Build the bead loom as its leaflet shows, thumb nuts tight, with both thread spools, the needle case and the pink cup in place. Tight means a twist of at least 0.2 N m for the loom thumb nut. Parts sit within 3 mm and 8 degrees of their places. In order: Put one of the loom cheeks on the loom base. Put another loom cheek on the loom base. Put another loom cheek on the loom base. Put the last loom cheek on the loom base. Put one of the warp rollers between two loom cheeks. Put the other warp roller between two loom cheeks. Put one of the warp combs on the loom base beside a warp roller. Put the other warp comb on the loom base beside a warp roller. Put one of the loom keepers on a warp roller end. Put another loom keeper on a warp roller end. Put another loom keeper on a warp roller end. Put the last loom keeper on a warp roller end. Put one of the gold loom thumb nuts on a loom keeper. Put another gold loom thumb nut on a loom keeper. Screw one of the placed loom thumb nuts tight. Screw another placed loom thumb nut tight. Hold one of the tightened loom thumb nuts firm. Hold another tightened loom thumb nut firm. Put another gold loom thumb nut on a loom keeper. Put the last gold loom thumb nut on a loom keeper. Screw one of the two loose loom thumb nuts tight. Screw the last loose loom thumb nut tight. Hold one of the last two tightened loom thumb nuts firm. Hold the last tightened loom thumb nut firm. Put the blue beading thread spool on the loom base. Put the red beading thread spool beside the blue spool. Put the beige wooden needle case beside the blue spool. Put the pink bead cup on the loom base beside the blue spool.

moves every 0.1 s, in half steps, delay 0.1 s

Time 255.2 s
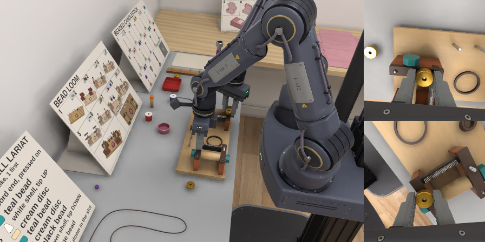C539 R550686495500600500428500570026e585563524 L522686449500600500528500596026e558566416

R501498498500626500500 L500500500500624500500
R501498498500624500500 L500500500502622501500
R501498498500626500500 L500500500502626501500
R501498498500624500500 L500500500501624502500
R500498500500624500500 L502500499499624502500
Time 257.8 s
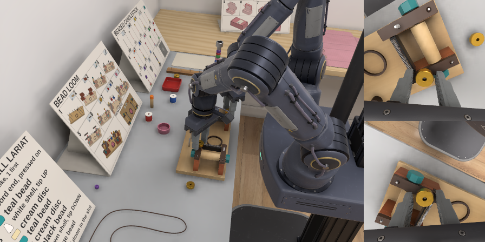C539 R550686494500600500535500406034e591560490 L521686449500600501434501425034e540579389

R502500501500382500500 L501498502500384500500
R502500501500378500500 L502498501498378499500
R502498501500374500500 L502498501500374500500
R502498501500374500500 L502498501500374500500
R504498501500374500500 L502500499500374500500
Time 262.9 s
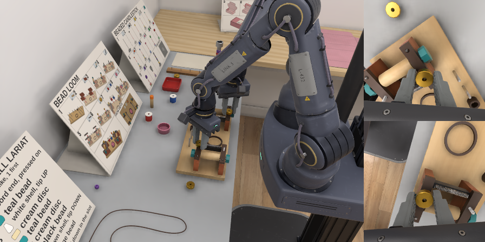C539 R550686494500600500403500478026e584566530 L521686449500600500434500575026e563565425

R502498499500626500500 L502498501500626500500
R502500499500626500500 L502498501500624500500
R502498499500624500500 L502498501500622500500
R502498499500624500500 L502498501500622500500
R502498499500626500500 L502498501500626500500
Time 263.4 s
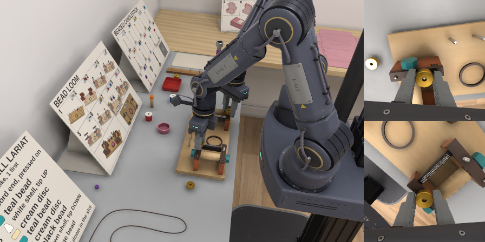C539 R550686494500600500446500584026e585563523 L521686449500600500549500587026e557566415

R502498499500624500500 L502498501500626500500
R502498499500624500500 L502498501500624500500
R502498499498626499500 L502498501500624500500
R502498499498626499500 L502498501502626501500
R502500499500624500500 L502498501502624501500
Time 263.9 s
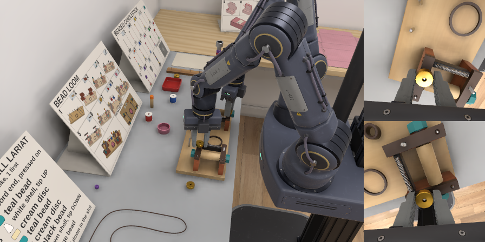C539 R550686495500600500552500586026e587561516 L521686449500600500600500495026e551569406

R502500499500624500500 L502498501500624500500
R502498499500624500500 L502498501500624500500
R502500499500624500500 L502498501500626500500
R502500499500624500500 L502498501502624501500
R502500499500624500500 L502498501502624501500
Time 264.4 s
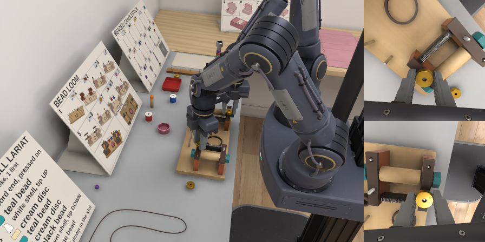C539 R550686495500600500600500503026e588560506 L521686449500600500549500413026e545573398

R502498499500626500500 L502498501500626500500
R502500499500622500500 L502498501499624502500
R502500499500618500500 L502498501502618501500
R500498500500580500500e505506452 L502498501502580501500
R500498500500532500500 L502498501500532500500
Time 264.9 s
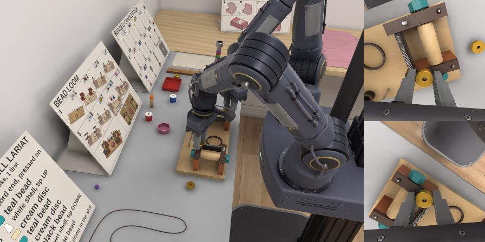C539 R550686494500600500547500412026e590560493 L521686449500600500444500417026e540578391

hold
L502498501500500500500
R500498500500500500510 L502498501500500500510
R500498500500500500508 L502498501500500500508
hold
hold
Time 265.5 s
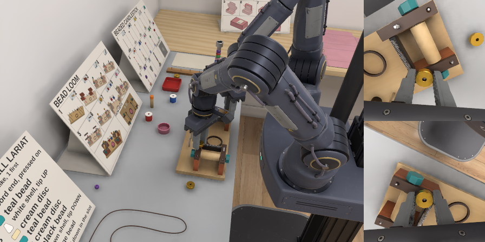C539 R550686494500600500533500406028e591561490 L521686449500600500433500426026e539579390

hold
hold
R504500499500494500500 L502500499500494500500
R504500501500456500500 L502500499500458500500
R502500501500414500500 L502498501500414500500
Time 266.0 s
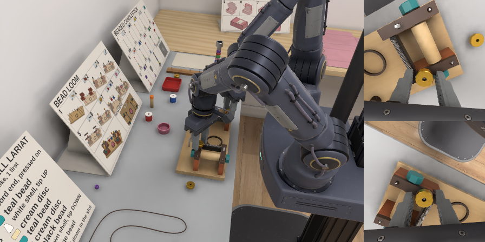C539 R550686494500600500538500407034e591561490 L521686449500600500436500423034e540579390

R502498501499390502500 L501498502500390500500
R502498501499384502500 L502498501500384500500
R502498501500382500500 L502498499500382500500
R502500501500382500500 L502498499500382500500e522478531
R502500501500384500500 L502500501500382500500
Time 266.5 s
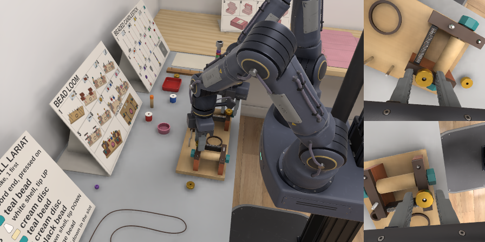C539 R550686494500600500596500471034e589560501 L521686449500600500518500402034e544574395

R502498501500382500500 L502500501500382500500
R502498501500384500500 L502498501500384500500
R502498499500382500500 L502498501500382500500
R502500499500384500500 L502498501500384500500
R500500500500384500500 L501498498500384500500
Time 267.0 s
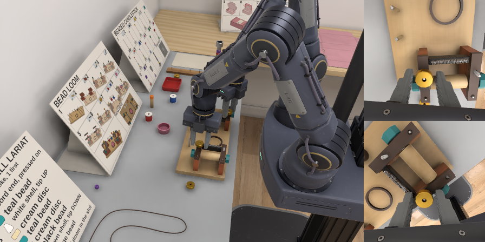C539 R550686494500600500573500568034e588560511 L521686449500600500595500467034e549570403

R500498500500386500500 L501498498501384498500
R502498501500384500500 L502498499501384498500
R502500499500382500500 L502500501500382500500
R502500499500384500500 L502500501500384500500
R502498499500384500500 L502500499500384500500
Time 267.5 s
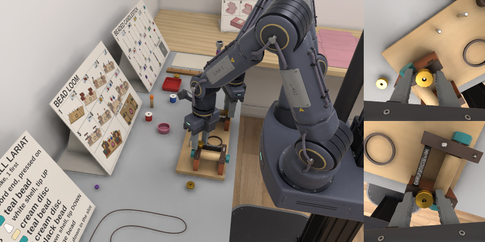C539 R550686494500600500468500595034e586562520 L521686449500600500569500573034e554567411

R502498501500382500500 L502498499500382500500
R502500501500384500500 L502498501500382500500
R502500501500384500500 L502498501501384498500
R502498499500382500500 L501500498500382500500
R501498498499382502500 L502500499500382500500
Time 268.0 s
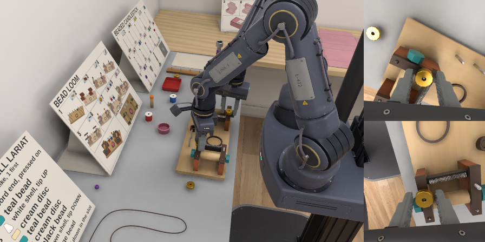C539 R550686495500600500402500519034e584564526 L521686449500600500470500596034e559565419

R502500499499384502500 L502498499500386500500
R502500499500384500500 L502498499500384500500
R502498499500384500500 L502498501500384500500
R500498500500384500500 L502500501500384500500
R502500501500382500500 L501500498500382500500
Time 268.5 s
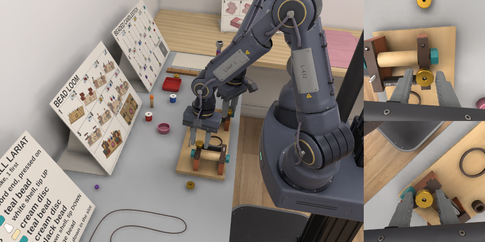C539 R550686494500600500433500425034e583567533 L521686449500600500403500523034e566565430

R501500498500380500500 L501500498500382500500
R502498499500382500500 L501498498500382500500
R502498499499388502500 L502498499500388500500
R502500501499424502500 L502498499500424500500
R501500498500470500500 L502500499
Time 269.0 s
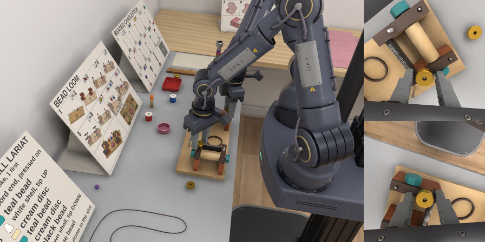C539 R550686495500600500528500404034e581570539 L521686449500600500429500430034e573568443

hold
R501498498500500500500
hold
hold
R502498499500500500466 L502498499500500500466
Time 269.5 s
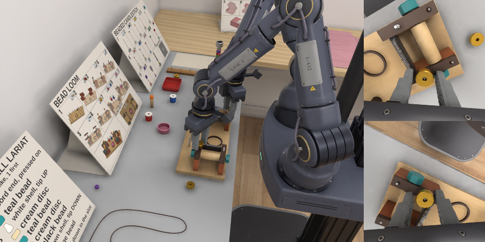C539 R550686495500600500534500406034e581571540 L521686449500600500433500426034e574569444

hold
hold
hold
hold
hold
R500500500502506501500 L502500501502504501500
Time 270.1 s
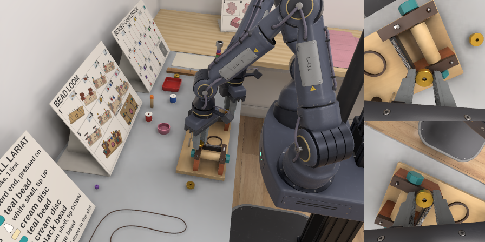C539 R550686494500600500535499406026e581571540 L521686449500600500433500426026e574569444

R500500500502544501500 L502500501500542500500
R500500500502588501500 L502500501500588500500
R500500500500612500500 L502500501500614500500
R500500500500620500500 L502500501502620501500
R500500500502620501500 L502500501502620501500
